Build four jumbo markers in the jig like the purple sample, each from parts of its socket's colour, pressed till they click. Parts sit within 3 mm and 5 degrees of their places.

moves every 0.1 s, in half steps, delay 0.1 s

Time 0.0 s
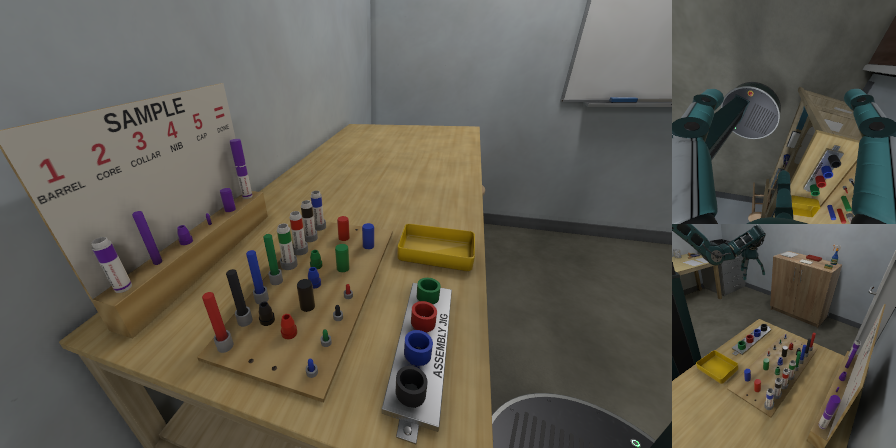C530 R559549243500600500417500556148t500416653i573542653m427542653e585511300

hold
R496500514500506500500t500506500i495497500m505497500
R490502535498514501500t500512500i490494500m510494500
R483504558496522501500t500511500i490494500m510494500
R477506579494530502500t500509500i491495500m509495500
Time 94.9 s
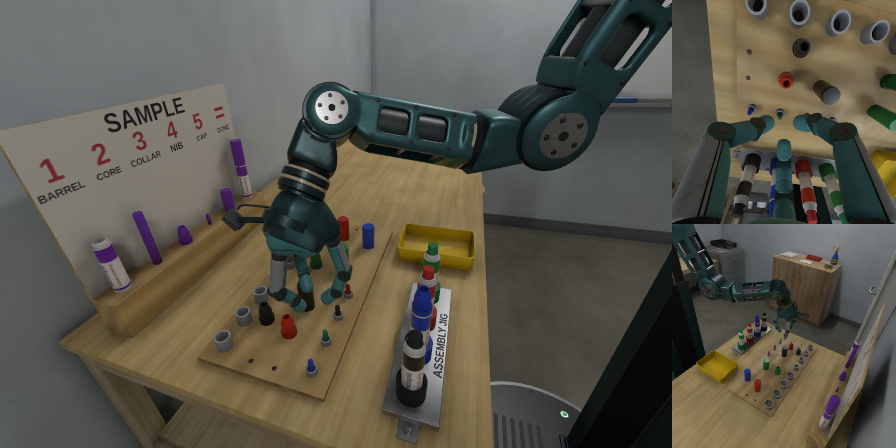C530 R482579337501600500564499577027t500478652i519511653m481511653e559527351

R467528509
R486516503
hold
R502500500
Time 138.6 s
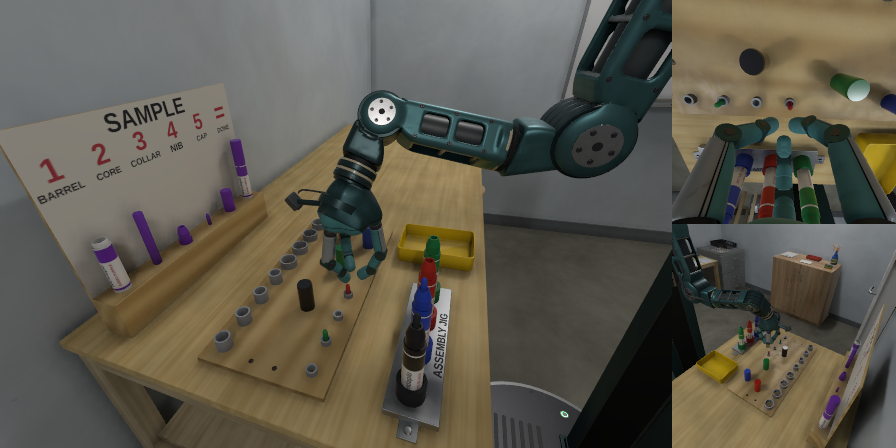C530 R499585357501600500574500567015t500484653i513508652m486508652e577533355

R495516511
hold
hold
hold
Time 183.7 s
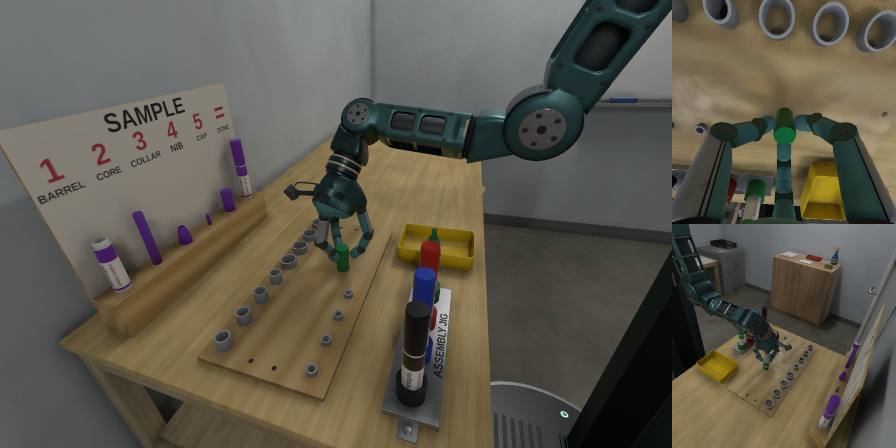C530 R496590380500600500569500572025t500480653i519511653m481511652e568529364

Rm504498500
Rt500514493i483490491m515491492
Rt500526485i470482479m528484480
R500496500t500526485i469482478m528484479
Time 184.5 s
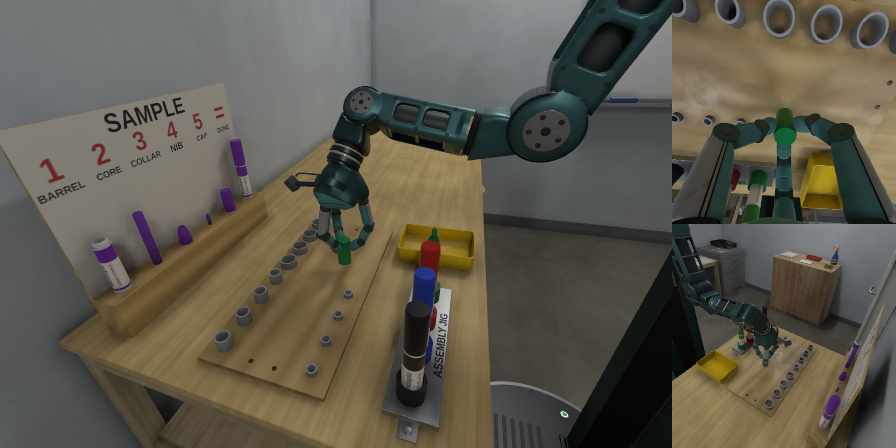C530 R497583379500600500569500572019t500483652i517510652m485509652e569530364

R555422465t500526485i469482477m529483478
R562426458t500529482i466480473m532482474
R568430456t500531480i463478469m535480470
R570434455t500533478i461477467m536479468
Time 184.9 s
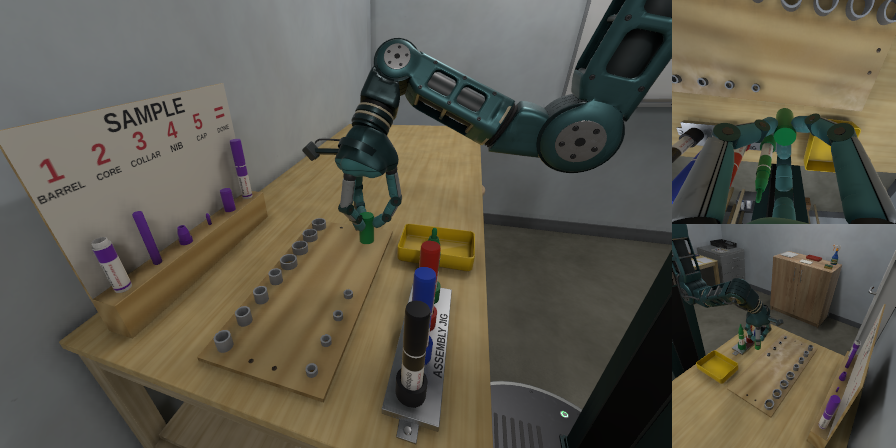C530 R509567371499600500569500572019t500483652i517510652m485509651e577532359

R572436453
R572438453i462477467
R568450456
R561466460
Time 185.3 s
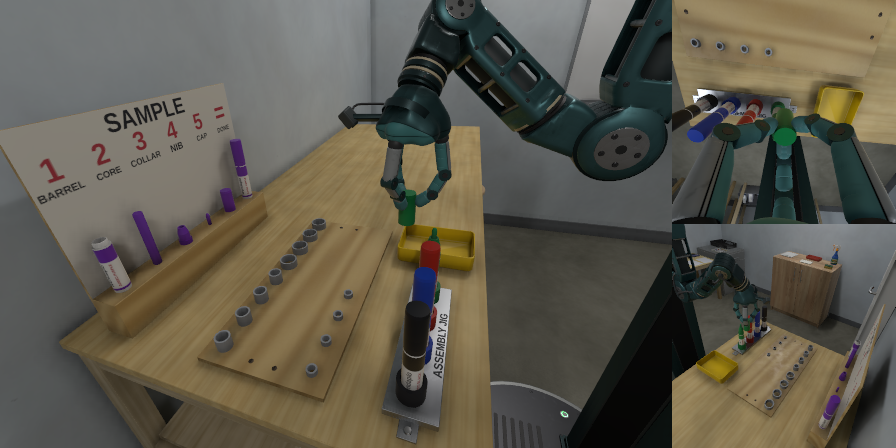C530 R525553361499600500569500572019t500483652i516510652m485509651e586534355

R544490472
R525510484
R509514493t500530481i464478470m534480472
Rt500525486i470481478m528484479
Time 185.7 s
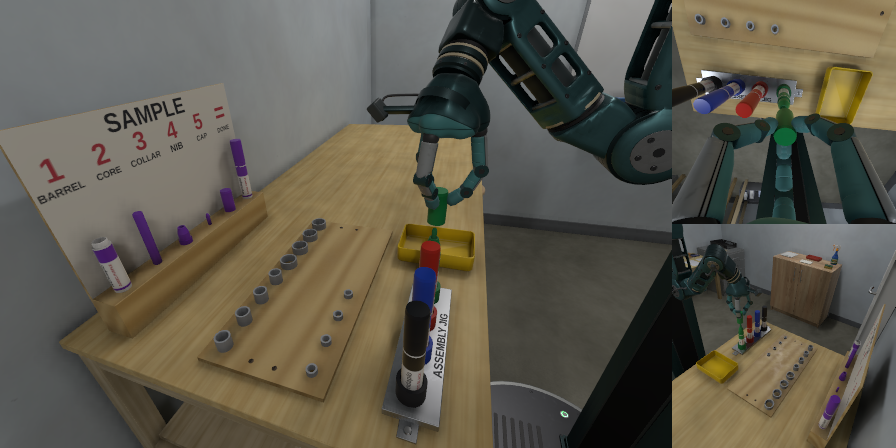C530 R533552355500600500569500572019t500483652i516510652m485509651e594535352

Rt500524487i471482480m527485481
Ri471482480
Ri471482480
Ri471482479
hold
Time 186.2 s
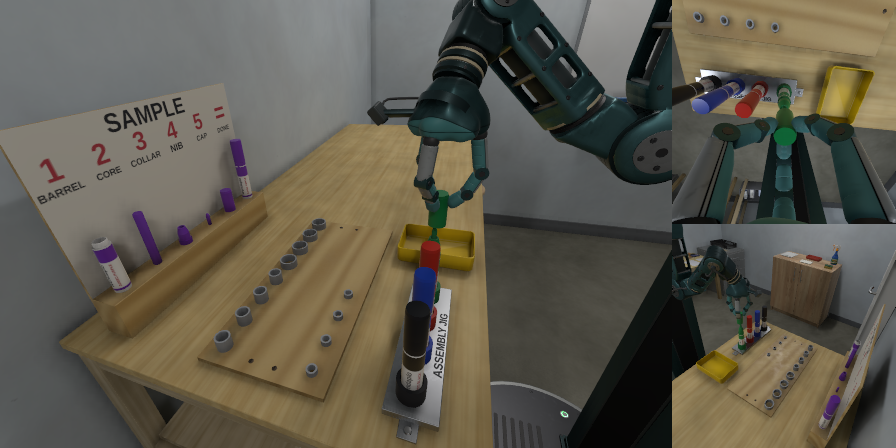C530 R533552355500600500569500572019t500483652i517510652m485509651e595535352

Ri471482479
Ri471482479
R500504500500500502500i471482479
R500512500500500504500i471482479
R500524500i471482479
R500536500i471482479
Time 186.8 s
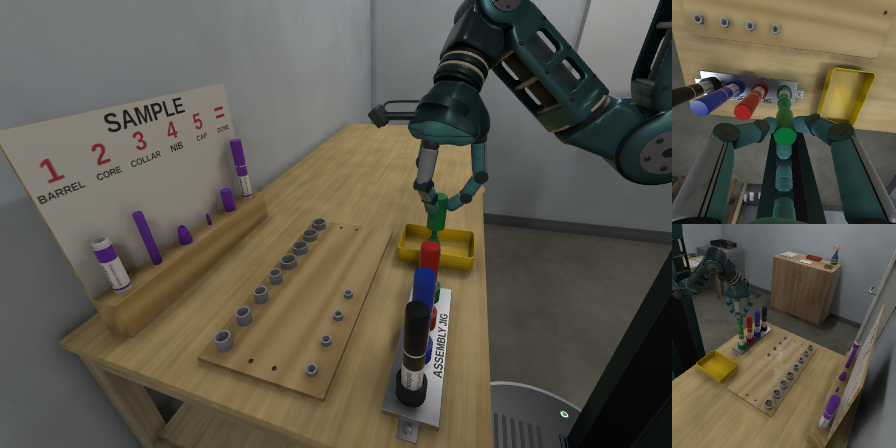C530 R533554355498600500569501572019t500483652i517510652m485509651e597535351

R500540500i471481479
R500540500i471481479
R500532500i471481479
R502526500i471481479
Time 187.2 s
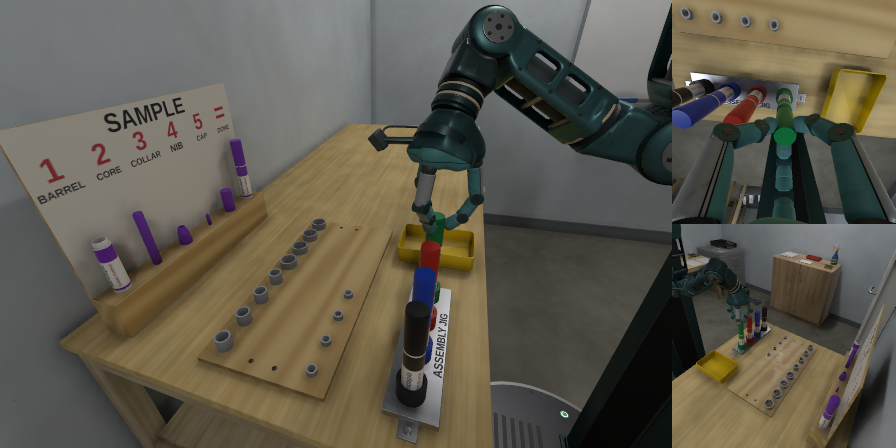C530 R533562355498600500569501572019t500483652i517510652m485509652e602534349

R502520500i471481479
R502518500i471481479
R502522500t501526485i470480477m529484478
R502526500t501528483i467478474m532482475
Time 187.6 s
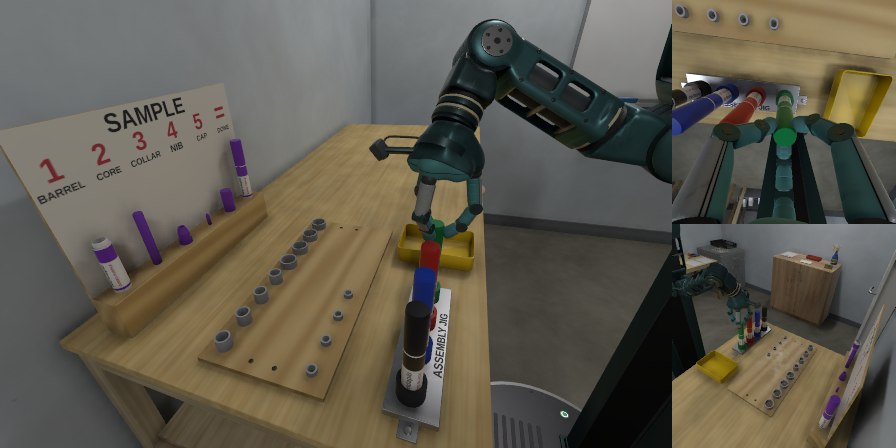C530 R533565355497600500569502572019t500483652i517510652m485509651e604534349

R504526500t500532479i463479469m535480470
R504524500t500533478i462478467m536479469
Ri462478468
Rm536479470
R504520500t500525485i469482478m529483479
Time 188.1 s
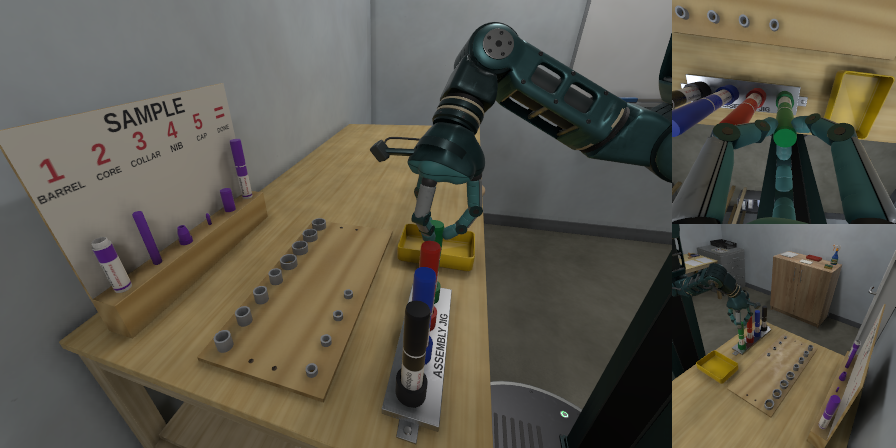C530 R533566355496600500569502572019t500483651i516509651m485509650e604534348

R502512500t500509496i488493495m511494495
R502502500t500499500i500500501m500500501
R502500500t500499500i501500500m499500500
Rt500499500i501500500m499501500
Rt500499499i501501499m499501499
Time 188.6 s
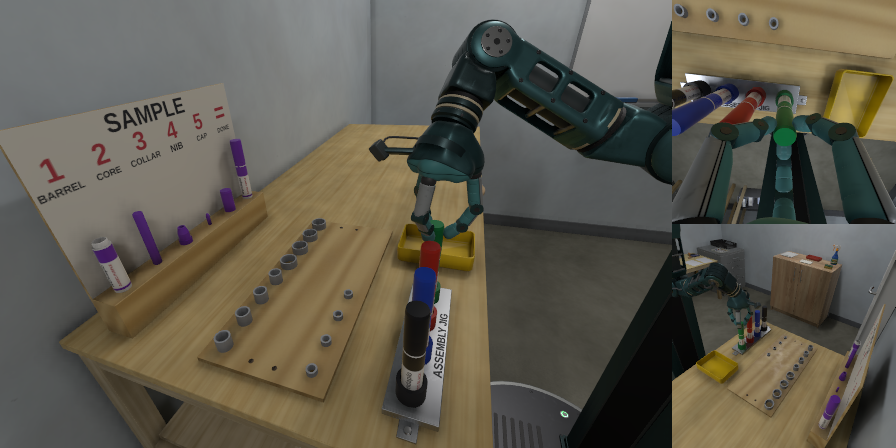C530 R533565355498600500569501572023t500481652i518511652m484509651e604534349

Rt500494500i504502500m495503500
Rt500492500i506504500m493504501
Rm495503501
Ri502501500m497502501
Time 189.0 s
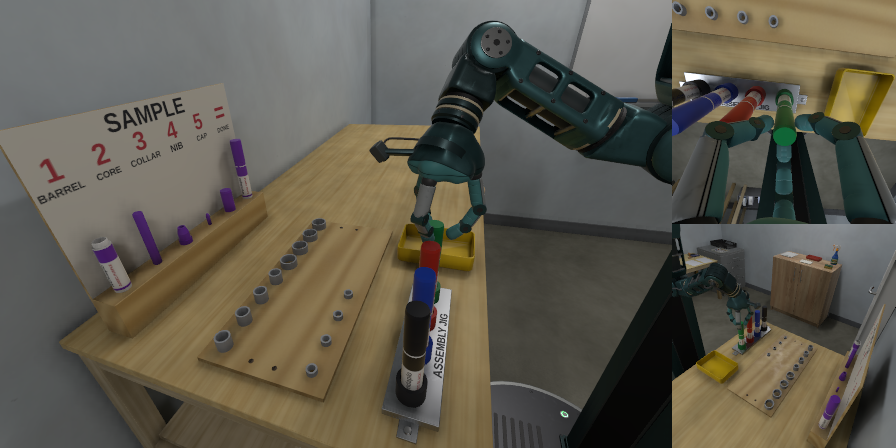C530 R533566355498600500569501572032t500475652i522513652m479512651e604534349

hold
R498496500t500496501i503502501m496502501
R496482500t500491500i508505500m491505500
R492464497t500486500i512507500m487507500
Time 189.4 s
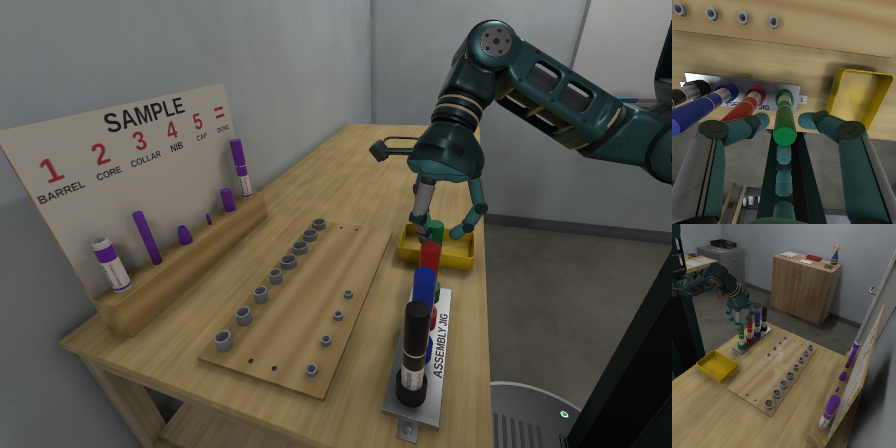C530 R533565355498600500569501572042t500470652i525515652m475514652e604534349

R475450492500504500500t500488500i511506500m489506500
R459444486500506498500t500493500
R438450478500506498500
R423462473500508498500
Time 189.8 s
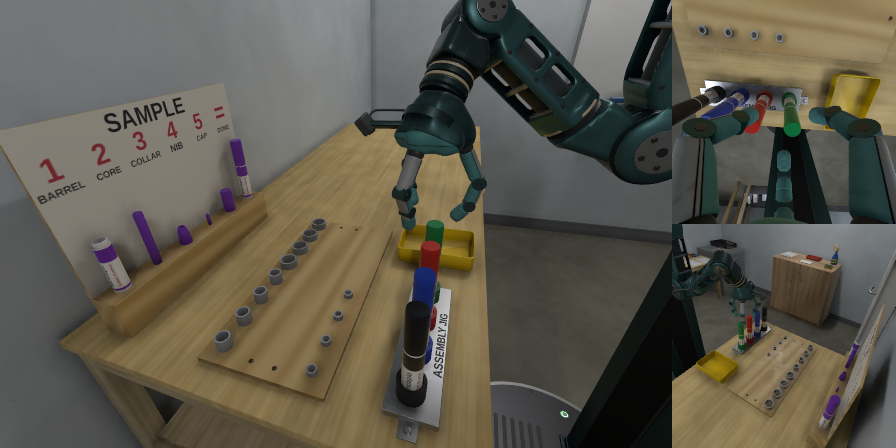C530 R526554353499600500571501570068t500457652i537521652m464521652e594535352

R415474470498510498500
R415482470498510500500
R421488473500510500500
R432496476500508500500
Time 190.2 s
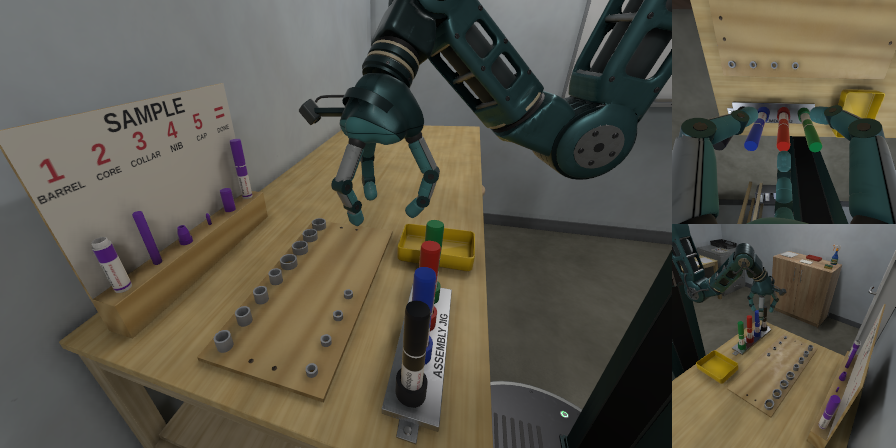C530 R508549347500600500576500565069t500457652i537522652m463521652e575532354

R452508482500506500500
R471516491
R488512497
hold
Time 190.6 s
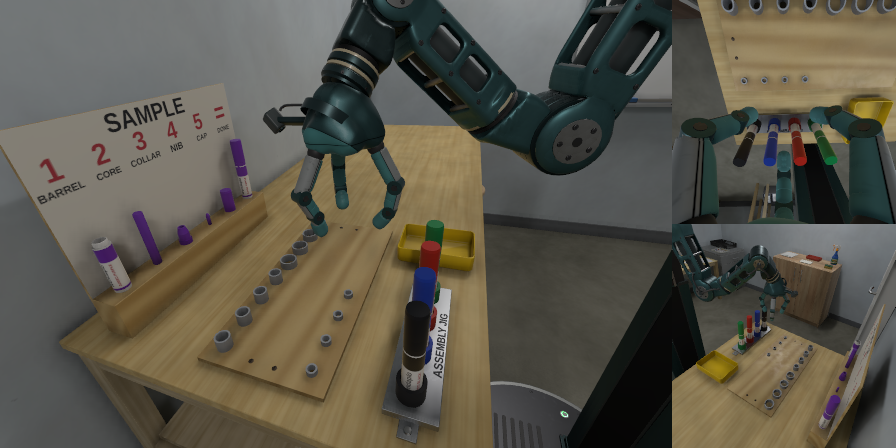C530 R499551343501600500579499562069t500457652i537522652m463521652e567530353

hold
hold
hold
hold
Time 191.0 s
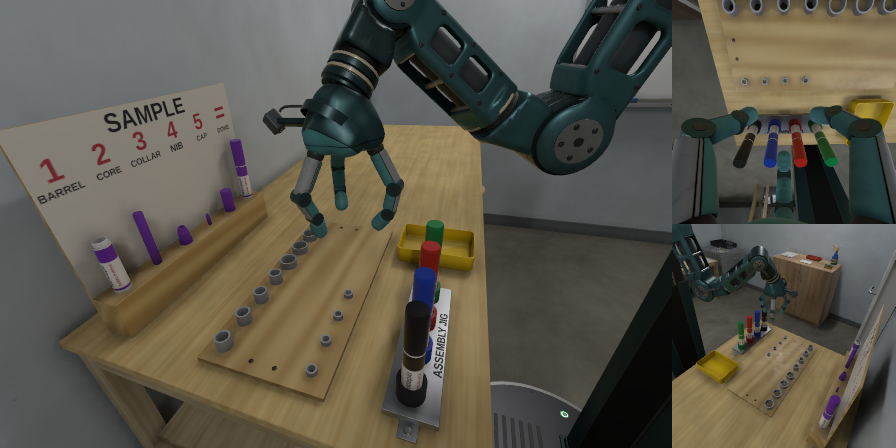C530 R499551343500600500578500562069t500457652i537522652m463521652e567530353

hold
hold
hold
hold
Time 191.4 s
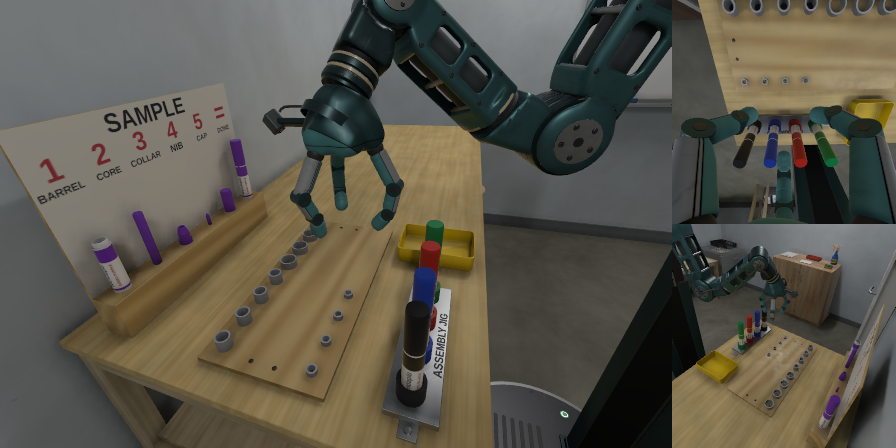C530 R499551343500600500578500562069t500457652i537522652m463521652e567530353

hold
hold
hold
hold
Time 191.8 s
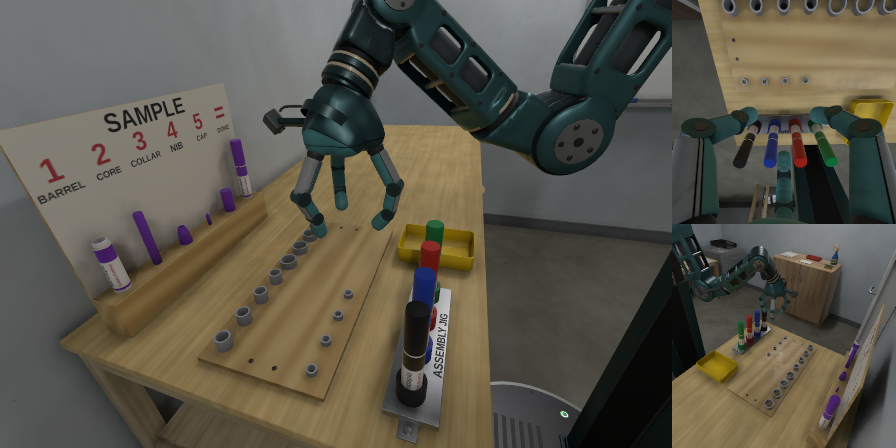C530 R499551343500600500578500562069t500457652i537522652m463521652e567530353

done
